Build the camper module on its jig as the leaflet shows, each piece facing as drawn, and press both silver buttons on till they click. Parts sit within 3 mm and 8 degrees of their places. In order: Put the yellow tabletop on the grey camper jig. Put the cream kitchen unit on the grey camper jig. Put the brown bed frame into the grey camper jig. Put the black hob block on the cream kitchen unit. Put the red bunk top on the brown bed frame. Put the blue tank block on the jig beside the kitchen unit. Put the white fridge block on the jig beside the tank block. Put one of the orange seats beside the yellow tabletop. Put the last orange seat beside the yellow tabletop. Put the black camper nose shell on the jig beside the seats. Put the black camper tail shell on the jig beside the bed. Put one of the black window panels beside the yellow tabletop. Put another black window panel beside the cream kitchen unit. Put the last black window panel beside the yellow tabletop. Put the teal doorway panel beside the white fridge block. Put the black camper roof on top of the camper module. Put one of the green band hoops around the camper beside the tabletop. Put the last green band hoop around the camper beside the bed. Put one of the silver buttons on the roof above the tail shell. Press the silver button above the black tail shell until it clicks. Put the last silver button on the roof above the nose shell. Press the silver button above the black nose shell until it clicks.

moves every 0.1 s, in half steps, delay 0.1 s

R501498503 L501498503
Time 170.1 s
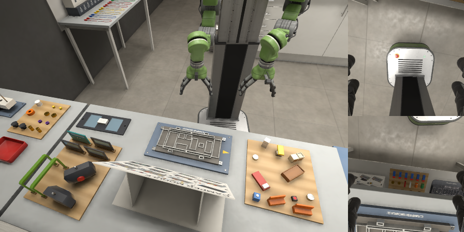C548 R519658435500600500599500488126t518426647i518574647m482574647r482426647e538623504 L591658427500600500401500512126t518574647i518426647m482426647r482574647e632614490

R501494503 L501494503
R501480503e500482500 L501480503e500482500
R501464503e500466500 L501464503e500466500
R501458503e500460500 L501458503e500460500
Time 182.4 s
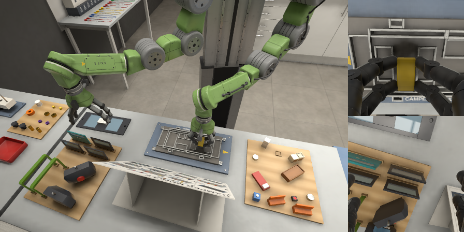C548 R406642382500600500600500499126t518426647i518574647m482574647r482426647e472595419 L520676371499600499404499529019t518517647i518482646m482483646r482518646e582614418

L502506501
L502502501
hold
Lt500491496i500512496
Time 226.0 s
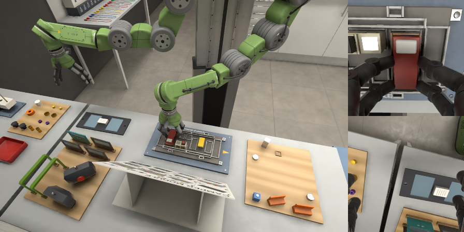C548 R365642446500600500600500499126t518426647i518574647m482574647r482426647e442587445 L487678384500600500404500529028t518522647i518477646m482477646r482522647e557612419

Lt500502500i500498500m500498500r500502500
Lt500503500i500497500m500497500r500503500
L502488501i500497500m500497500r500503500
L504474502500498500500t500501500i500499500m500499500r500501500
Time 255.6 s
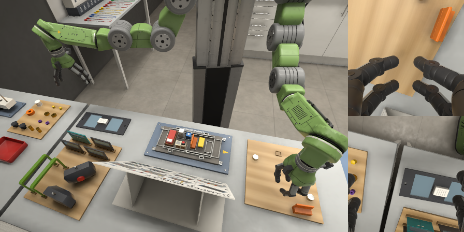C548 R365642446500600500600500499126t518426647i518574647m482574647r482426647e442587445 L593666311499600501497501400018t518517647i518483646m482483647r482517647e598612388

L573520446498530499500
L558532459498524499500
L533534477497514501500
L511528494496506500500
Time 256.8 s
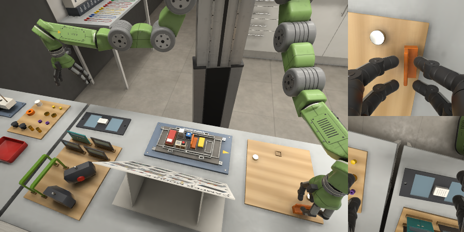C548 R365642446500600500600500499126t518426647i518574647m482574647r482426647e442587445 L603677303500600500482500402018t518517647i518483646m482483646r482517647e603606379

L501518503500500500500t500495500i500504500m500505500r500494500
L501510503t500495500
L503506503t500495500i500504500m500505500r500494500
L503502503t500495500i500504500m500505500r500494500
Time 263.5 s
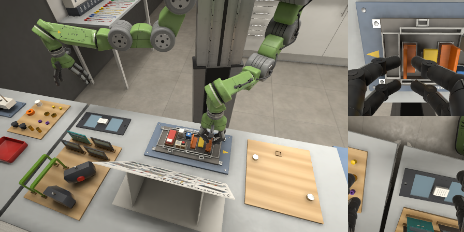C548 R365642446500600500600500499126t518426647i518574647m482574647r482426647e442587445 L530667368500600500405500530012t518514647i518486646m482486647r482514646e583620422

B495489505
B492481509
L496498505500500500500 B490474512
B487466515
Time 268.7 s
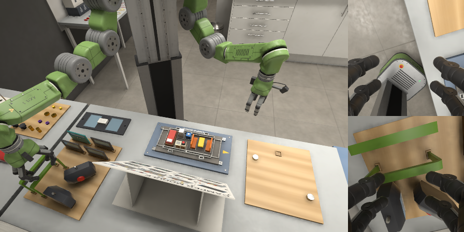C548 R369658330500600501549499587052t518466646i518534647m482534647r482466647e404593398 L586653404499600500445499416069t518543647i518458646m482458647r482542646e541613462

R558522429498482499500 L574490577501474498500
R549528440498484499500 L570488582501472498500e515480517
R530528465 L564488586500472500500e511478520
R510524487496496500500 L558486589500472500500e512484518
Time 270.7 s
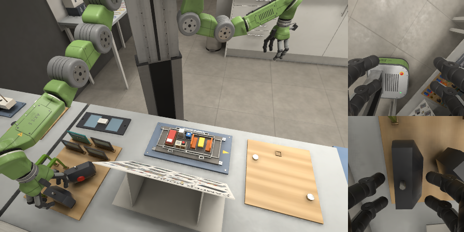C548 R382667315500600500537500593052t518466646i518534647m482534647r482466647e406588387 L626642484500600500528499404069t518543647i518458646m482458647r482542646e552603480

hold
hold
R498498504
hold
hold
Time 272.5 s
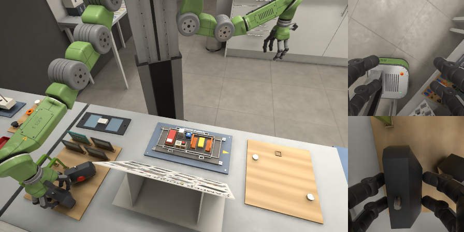C548 R381674317500600500538500593046t518469646i518531646m482531647r482469647e406591387 L626642485500600500528500404069t518543647i518458646m482458647r482542646e552602480

Rt500504500i500496500m500495500
Rt500505500i500495500
Rt500502500i500495500m500495500
R501498503t500504499i500494498m500494498r500507498
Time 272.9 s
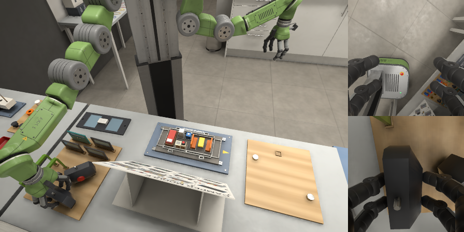C548 R381674317500600500538500593040t518471647i518527647m482526647r482470647e406591387 L626642484501600500528500404069t518543647i518458646m482458647r482542646e552602480

Rt500513496i500482494m500482494r500519494
Rt500522493i500471489m500471489r500530489
Rt500524491i500468487m500468487r500533487
Rr500532488
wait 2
R501486503
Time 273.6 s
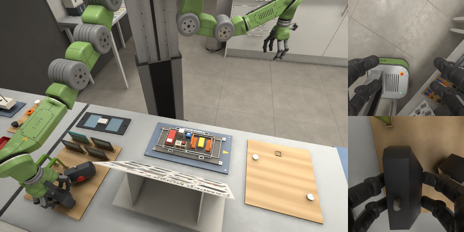C548 R381674317500600500538500593037t518473646i518526646m482525646r482473646e406591387 L626642484501600500528500404069t518543647i518458646m482458647r482542646e552602480

R501470503
R499442502
R500420504
R501402503
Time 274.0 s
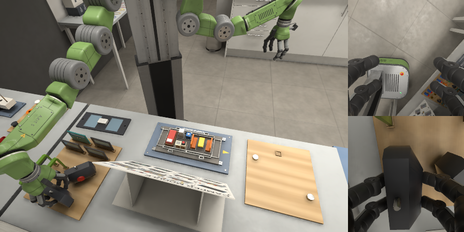C548 R381663317500600499538501593037t518473646i518526646m482525646r482473646e407590389 L626642484501600500528500404069t518543647i518458646m482458647r482542646e552602480

R501394503
R503390503
R507392509502502501500
R526408526502508501500
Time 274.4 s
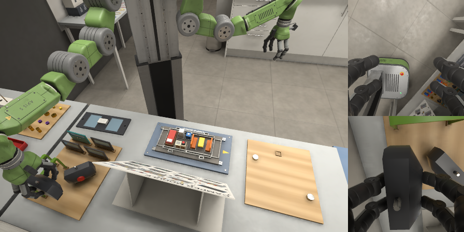C548 R381644317500600499538501593037t518473646i518526646m482525646r482473646e407583391 L626642484501600500528500404069t518543647i518458646m482458647r482542646e552602480

R550430547503514499500
R569460564503520499500e540506554 Le500502500
R579482570503524499500
R584496574503526499500
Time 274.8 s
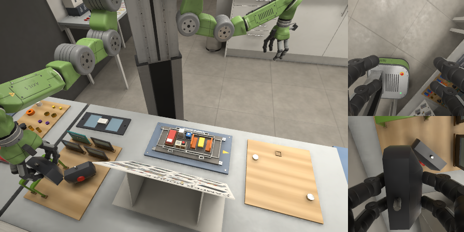C548 R395631329499600499551501586037t518473646i518526646m482525646r482473646e415584402 L626642484501600500528500404069t518543647i518458646m482458647r482542646e552602480

R583500576503526499500
R581502575501524498500
R581502575498524499500
R582502578494526500500e536548580 Le500498500
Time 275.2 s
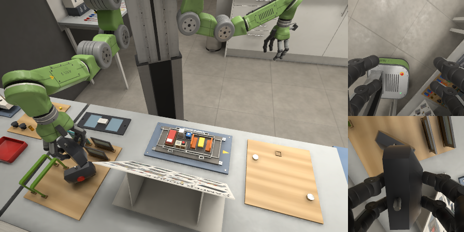C548 R413631345499600497566503575037t518473646i518526646m482525646r482473646e425592420 L626642484501600500528500404069t518543647i518458646m482458647r482542646e552602480

R584502579488526497500
R587502576485526494500
R590500570486526492500
R594504561493526491500
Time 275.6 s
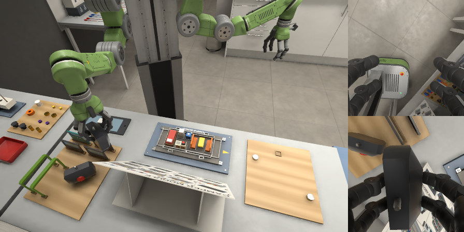C548 R429631359499599487578509562037t518473646i518526646m482525646r482473646e431603439 L626642485500600500528500404069t518543647i518458646m482458647r482542646e552602480

R596502549500528489500
R597500539502528490500
R599500533503526488500
R601500528505526489500e515500500
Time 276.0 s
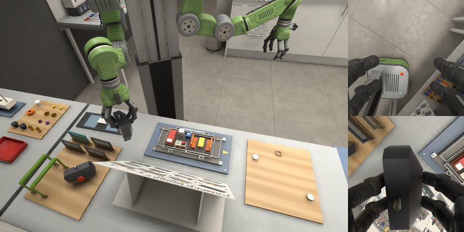C548 R453631369503599484590504543037t518473646i518526646m482525646r482473646e433607444 L626643485500600500528500404069t518543647i518458646m482458647r482542646e552602480

R602500521507526490500e520492489
R606498512511526494500e532486466
R610500503516528498500
R613498495517528501500
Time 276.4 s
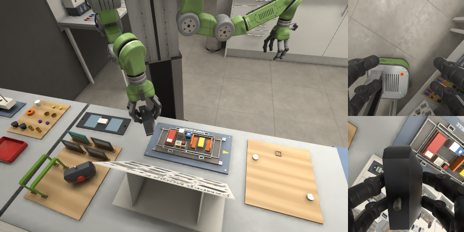C548 R473631372504599489597499526037t518473646i518526646m482525646r482473646e440604437 L626642485501600500528500404069t518543647i518458646m482458647r482542646e552602480

R613498494516526503500
R613496494512526503500
R609498494506526502500e568474453
R609498494503526499500e567476459
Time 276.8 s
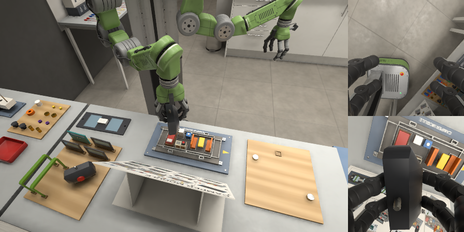C548 R497632370499600500600501506037t518473646i518526646m482525646r482473646e455596426 L626643484500600500528500404069t518543647i518458646m482458647r482542646e552602480

R607496493499526497500e568476463
R606496490497524497500e568472468
R604496490497524497500e569470470
R593496491499522497500
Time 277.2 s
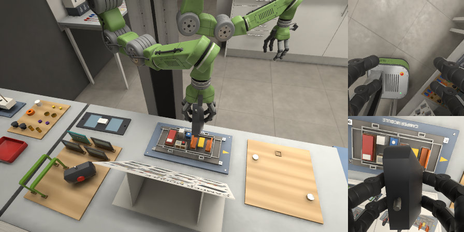C548 R521632368498600501599502488037t518473646i518526646m482525646r482473646e470589418 L626643485501600500528500404069t518543647i518458646m482458647r482542646e552602480

R577498491499520497500
R557498494497514497500
R540500497497510497500
R526510500
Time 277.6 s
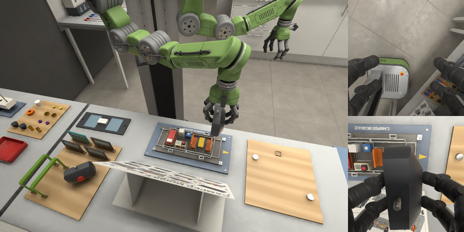C548 R536632366498600501597502475037t518473646i518526646m482525646r482473646e480586414 L626643484500600500528500404069t518543647i518458646m482458647r482542646e552602480

R513524501499504497500
R504546502
R500568500
R497588501
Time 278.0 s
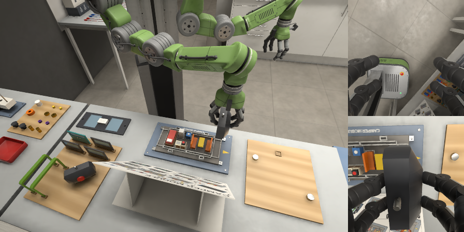C548 R539642366499600500596501472037t518473646i518526646m482525646r482473646e481591414 L626643485500600500528500404069t518543647i518458646m482458647r482542646e552602480

R497598501
R497596503
R497582503
R497548501r500530489
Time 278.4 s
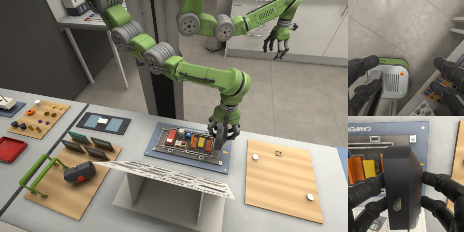C548 R539660366499600501596501472037t518473646i518526646m482525646r482473646e480600415 L626643484500600500528500404069t518543647i518458646m482458647r482542646e552602480

R497514501499500497500
hold
hold
hold
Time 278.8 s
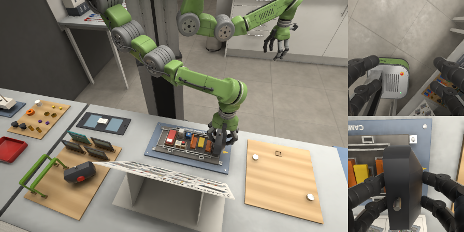C548 R539664366500600500596500472037t518473646i518526646m482525646r482473646e480601415 L626643485500600500528500404069t518543647i518458646m482458647r482542646e552602480

hold
R496498500
hold
hold
hold
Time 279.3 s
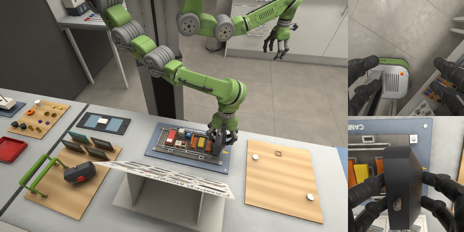C548 R539664365500600500596500472037t518473646i518526646m482525646r482473646e479601415 L626643484500600500528500404069t518543647i518458646m482458647r482542646e552602480

R497508501
R497520501
hold
R497502501
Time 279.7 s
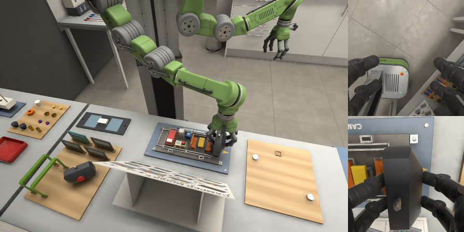C548 R539667365500600500596500472037t518473646i518526646m482525646r482473646e480602415 L626643484500600500528500404069t518543647i518458646m482458647r482542646e552602480

hold
hold
R495502502
R494506504498500499500
R497508503
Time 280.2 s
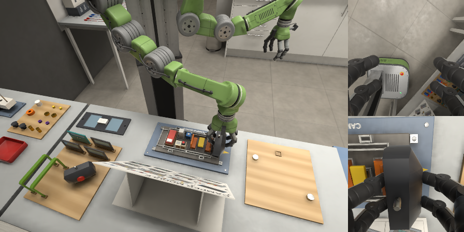C548 R539668365500600500596500472037t518473646i518526646m482525646r482473646e479602415 L626643485500600500528500404069t518543647i518458646m482458647r482542646e552602480

R497508501
R497506501
R497506501
R497506501
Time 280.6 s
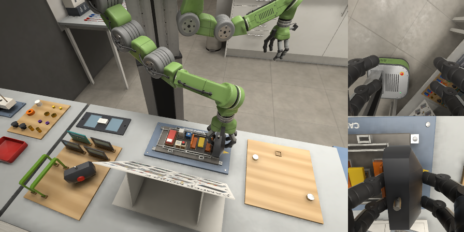C548 R539670366500600499596500472037t519473646i518526646m482525646r482473646e479603415 L626643485500600500528500404069t518543647i518458646m482458647r482542646e552602480

hold
hold
hold
R497498503t500518494i500475491m500475491r500523493
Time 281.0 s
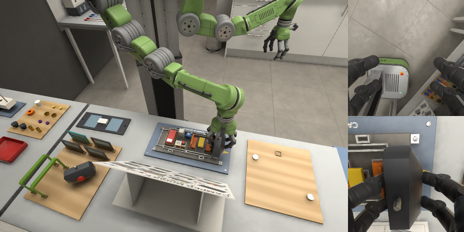C548 R539671365500600500596500472037t519473646i518526646m482525646r482473646e479603415 L626643484500600500528500404069t518543647i518458646m482458647r482542646e552602480

R497500501t500506499i500491498m500491498r500508499
R497500501t500499500i500501500m500501500r500499500
Rt500499500i500501500m500501500
Rt500499500i500502500m500502500r500499500
R497498501t500498500i500502500m500502500r500498500
R497486503t500498500i500502500m500502500r500498500
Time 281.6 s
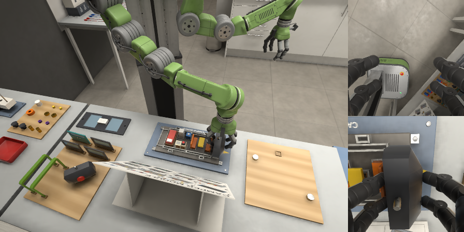C548 R539671365500600500596500472042t519470646i518528646m482528646r482470646e479603415 L626643485500600500528500404069t518543647i518458646m482458647r482542646e552602480

R497470503t500498500r500498500
R490450502500498500500t500497500i500505500m500506500r500496500
R480432502500492500500t500497500i500505500
R453428508500482500500
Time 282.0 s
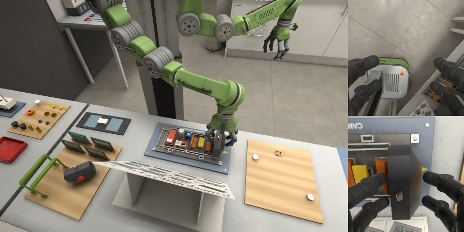C548 R538663365500600499596499474048t519467646i518532646m482532646r482467646e477602416 L626643484500600500528500404069t518543647i518458646m482458647r482542646e552602480

R425436512499470502500
R405456514501462503500t500499500
R394476514501456503500i500501500
R391492517501454503500
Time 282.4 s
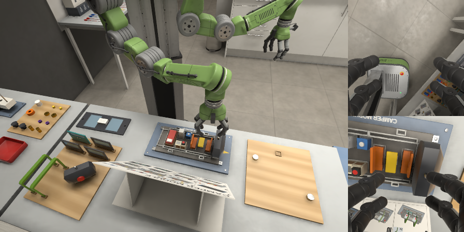C548 R522651368501600499600499497053t519465646i518534646m482535646r482465646e464606422 L626643485500600500528500404069t518543647i518458646m482458647r482542646e552602480

R391498517501454503500
R392500515501454503500
R391500512503454503500
R389500510503454503500
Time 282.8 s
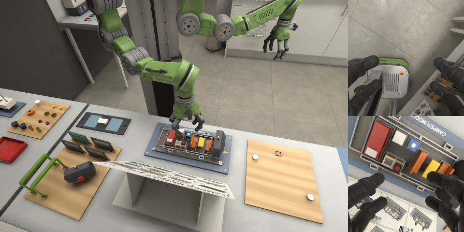C548 R496651371502600499594499535054t519465646i518535646m482535646r482465646e449608431 L626643485500600500528500404069t518543647i518458646m482458647r482542646e552602480

R388500507501454503500
R387502500501454503500
R389502495501452503500
R389500490501452503500
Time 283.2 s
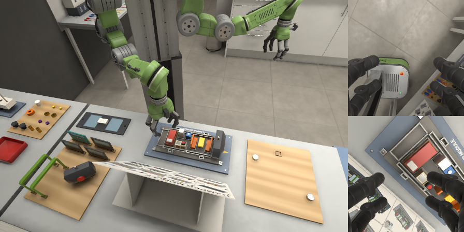C548 R472651371502600500576499565054t519465646i518535646m482535646r482465646e439607439 L626643485500600500528500404069t518543647i518458646m482458647r482542646e552602480

R390500484499452502500
R390500478499452502500e478494506
R392502472499452502500e483498495
R395500466499452502500e485498483
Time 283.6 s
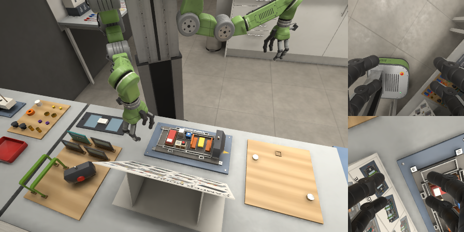C548 R452650368502600500553499585054t519465646i518535646m482535646r482465646e433605440 L626643485500600500528499404069t518543647i518458646m482458647r482542646e552602480

R396500463499452502500e485494474
R397500456498452504500
R398500453498454504500
R402500450499454502500
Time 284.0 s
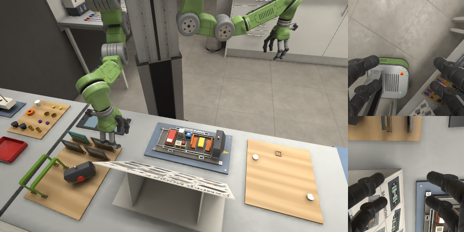C548 R428651358501600500516499599054t519465646i518535646m482535646r482465646e430603433 L626643485500600500528500404069t518543647i518458646m482458647r482542646e552602480

R403500448499454502500
R401502447499454502500
R404506449497456501500
R405518451497456501500
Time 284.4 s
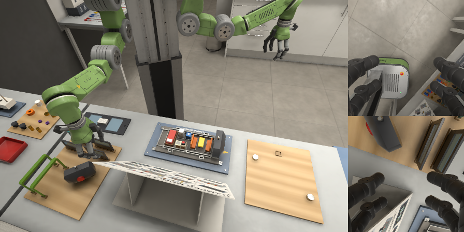C548 R410651348501600501486499599054t519465646i518535646m482535646r482465646e423598420 L626643484500600500528500404069t518543647i518458646m482458647r482542646e552602480

R413534455497460501500
R434552466497470501500
R457562478497480501500
R478554491497490503500
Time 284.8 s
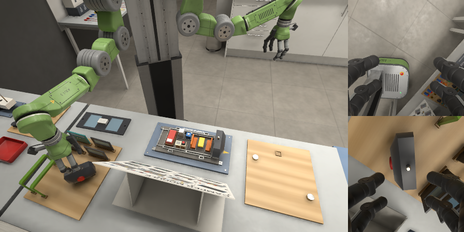C548 R394660339501600502461499592054t519465646i518535646m482535646r482465646e416599411 L626642484500600500528500404069t518543647i518458646m482458647r482542646e552602480

R492536499497496503500
R499516502
hold
hold
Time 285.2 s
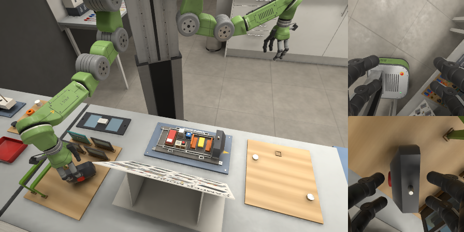C548 R392667338500600501458499591054t519465646i518535646m482535646r482465646e416601411 L626642485500600500528500404069t518543647i518458646m482458647r482542646e552602480

hold
hold
hold
R499500502
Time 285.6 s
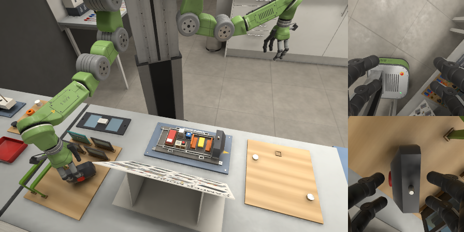C548 R392667338500600500458500591054t519465646i518535646m482535646r482465646e416601411 L626642484500600500528500404069t518543647i518458646m482458647r482542646e552602480

R501500503
hold
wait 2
R499508502
R499516502
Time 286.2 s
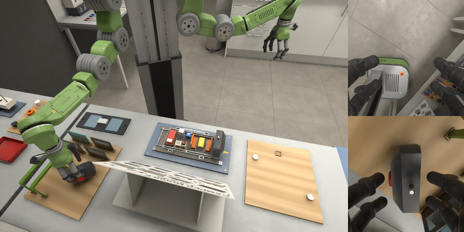C548 R393668338500600501458499591054t519465646i518535646m482535646r482465646e416601411 L626642484500600500528500404069t518543647i518458646m482458647r482542646e552602480

R499522502498500499500
R499526502t500503500i500498500m500497500r500503500
R499526502t500505500i500495500m500495500r500505500
R499518502
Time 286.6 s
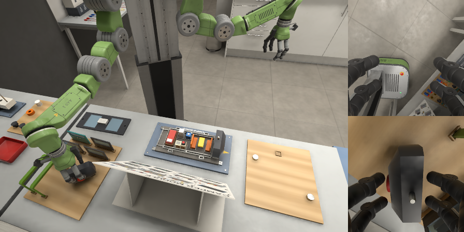C548 R393673338500600500458500591050t519468646i518533646m482533646r482467646e416604411 L626642484500600500528500404069t518543647i518458646m482458647r482542646e552602480

R499508502t500505500i500495500m500495500r500505500
Rt500505500i500495500m500495500r500505500
Rt500505500i500495500m500495500r500505500
Rt500501500i500499500m500499500r500501500
R499498502t500508498i500488497m500487497r500512497
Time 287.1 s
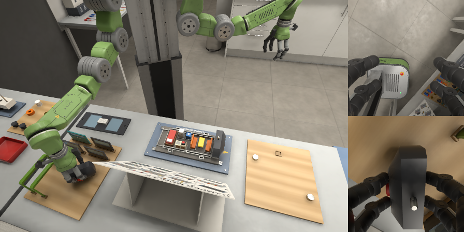C548 R393674338500600500458500591040t519472647i518529647m482528647r482472647e416604411 L626642484500600500528500404069t518543647i518458646m482458647r482542646e552602480

R499488502t500517494i500475491m500475491r500525491
R499472502t500524491i500467486m500467486r500533486
R499444502i500468487
R503422503500502500500r500532487
R511406509500510500500
